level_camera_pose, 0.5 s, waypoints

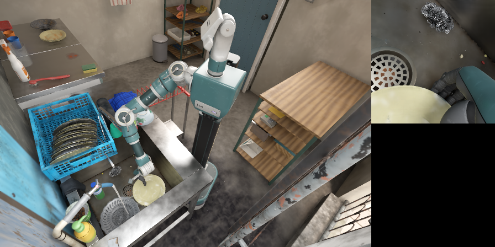R -172 1214 542, 20 96 -20, -70 29 65, 53, tips 15 13 125, 21 81 125, 4 82 125, -12 81 122, -28 83 109. Base. Camera 1251, 7 75 66, 100 -9 0
R457804386520596480430529565053t500500500i500500500m500500500r500500500l500500500 B500500500

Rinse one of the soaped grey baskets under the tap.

R466804377521596480430529565051t500500499i500498500m500498501
